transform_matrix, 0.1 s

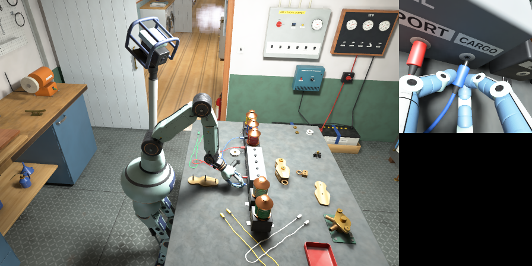R 514 -44 35, 75 -24 -62, -27 -96 5, 5, tips 0 -22 146, 4 2 146, -5 2 146. Base. Camera 352 -1206 1196, -7 82 -57, 100 9 1
matrix: 0.606 -0.265 0.750 0.514 -0.126 -0.963 -0.238 -0.044 0.785 0.050 -0.617 0.035; gripper: 0.005; thumb: 0.000 -0.022 0.146; index: 0.004 0.002 0.146; middle: -0.005 0.002 0.146
base: 0.000 0.000 0.000

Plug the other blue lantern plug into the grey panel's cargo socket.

matrix: 0.694 -0.166 0.701 0.511 -0.081 -0.985 -0.154 -0.047 0.716 0.050 -0.697 0.038; gripper: 0.035; thumb: 0.000 0.008 0.128; index: -0.030 -0.017 0.111; middle: 0.030 -0.017 0.110
